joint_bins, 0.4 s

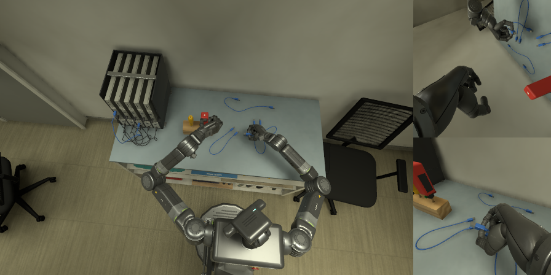R joints 78 31 -63 90 64 -55 57, 614 -19 115, -5 56 -83, 99 14 4, 1, tips 18 34 106, 18 56 108, 6 44 64, -10 41 57, -22 41 52. L joints 80 49 -32 113 67 -67 -56, 581 209 360, 92 11 -37, -12 99 0, 18, tips 17 -24 106, 17 -70 108, 6 -43 74, -10 -40 66, -21 -39 60. Torso joints 194. Base. Camera 99 184 1354, 35 3 -93, 10 -99 1

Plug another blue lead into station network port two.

143 116 151 117 151 133 135 0 128 128 128 128 128 128 128 128 128 127 129 127 128 129 127 127 128 128 128 128 128 128 48 128 128 128 128 128 128 128 128 128 128 128 128 128 128 128 129 128 128 128
